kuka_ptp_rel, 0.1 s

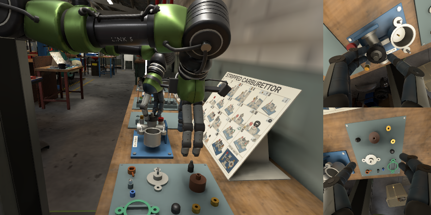R joints 14 4 89 40 -101 81, 480 -248 147, 0 0 -100, 0 -100 0, 99, tips 0 -59 145, 12 57 147, -12 57 147. L joints -22 3 84 39 -95 80, 408 15 106, -1 1 -100, -54 -84 -1, 46, tips 0 32 145, 12 -31 146, -12 -30 147. Torso joints 826. Base. Camera 388 -641 331, 8 96 -28, 100 -7 6

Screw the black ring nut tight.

R: GRIP(99.2)
L: PTP_REL {A1 -0.78, A2 -2.03, A3 2.08, A4 -1.65, A5 7.74, A6 10.25}
L: GRIP(46.4)
L: SET_index({index_x 0.0, index_y -1.1, index_z 0.1})
